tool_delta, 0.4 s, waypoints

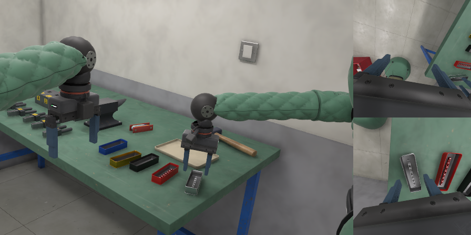R 114 480 947, -1 100 0, -98 -1 22, 58. L -209 329 715, 0 100 0, 53 0 85, 110. Camera 540, 3 31 95, 99 -11 0

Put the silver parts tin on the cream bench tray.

R500499540500500500500 L500500500500500500500
